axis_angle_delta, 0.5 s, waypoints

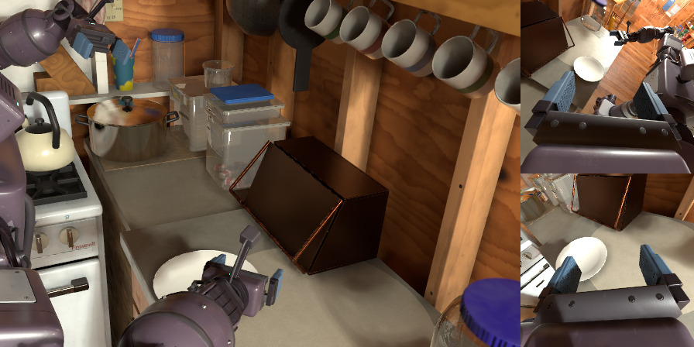R 501 -267 197, 68 68 -26, 71 -71 -1, 94. L 409 338 431, 26 -92 -29, -90 -35 28, 94. Camera 139 -961 778, 42 79 -44, 89 -44 6

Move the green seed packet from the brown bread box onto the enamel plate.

right position: 1.3 1.4 -6.2; rotation: -0.34 0.16 -0.93 7.1
left position: 0.0 0.0 0.0
